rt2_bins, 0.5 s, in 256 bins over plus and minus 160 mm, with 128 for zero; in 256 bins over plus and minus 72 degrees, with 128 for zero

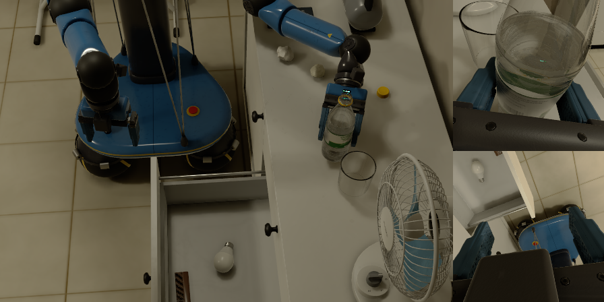R 680 -27 944, 0 0 -100, -19 -98 0, 94. L 685 491 894, 88 -29 -38, -31 -95 0, 67. Camera 1577 177 2143, -57 3 -82, 7 100 -1

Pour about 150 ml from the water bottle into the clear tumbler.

0 128 128 128 128 128 128 0 128 129 128 128 128 128 101
